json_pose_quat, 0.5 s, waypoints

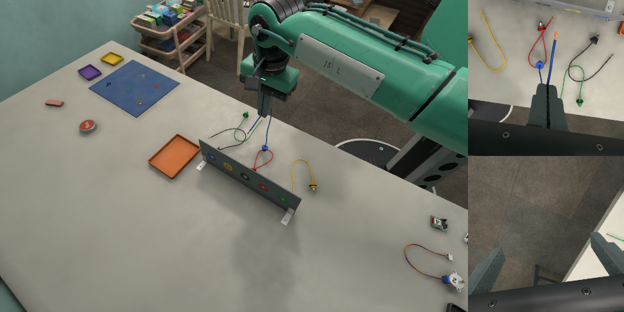R 547 -97 225, 0 0 -100, 0 100 0, 110. L 674 216 186, 1 -1 -100, 83 -55 1, 1. Camera 728 624 589, 3 -56 -82, -100 -3 -1
{"right": {"position": [0.547, -0.097, 0.225], "rotation": [0.001, 0.000, -1.000, 0.001], "gripper": 0.110}, "left": {"position": [0.674, 0.216, 0.186], "rotation": [0.004, 0.881, 0.473, 0.001], "gripper": 0.001}}

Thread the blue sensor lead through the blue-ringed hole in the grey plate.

{"right": {"position": [0.548, -0.097, 0.225]}, "left": {"position": [0.674, 0.216, 0.187], "rotation": [0.002, 0.881, 0.474, 0.002], "gripper": 0.000}}
